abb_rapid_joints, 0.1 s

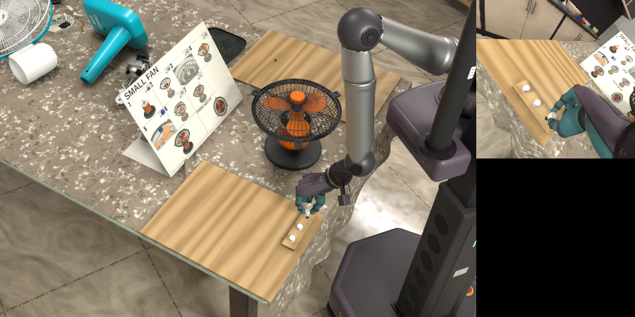R joints -80 64 17 118 42 -47 -18, 66 413 54, 0 0 -100, 52 86 0, 2, tips 15 35 124, 17 59 126, 6 44 68, -10 40 60, -21 40 54. Torso joints 789. Base. Camera -839 946 1391, 64 -23 -74, -35 -94 -1
MoveAbsJ [-80.3,63.7,17.3,118.5,42.5,-47.3,-17.7], vmax, fine, tool0;
g_MoveTo 2.1;
Set_thumb [14.8,34.5,124.1];
Set_index [16.9,59.5,125.7];
Set_middle [6.4,43.8,67.8];
Set_ring [-9.8,40.2,60.1];
Set_little [-21.2,39.5,54.5];
Set_torso [789.4];
Set_base [0.0,0.0,0.0];

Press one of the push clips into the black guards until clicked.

MoveAbsJ [-80.2,60.8,17.6,119.9,44.2,-46.1,-18.9], vmax, fine, tool0;
g_MoveTo 0.6;
Set_thumb [17.1,49.9,119.1];
Set_index [17.8,45.2,120.4];
Set_middle [6.3,43.8,64.8];
Set_ring [-9.8,41.2,57.1];
Set_little [-21.2,40.5,52.5];
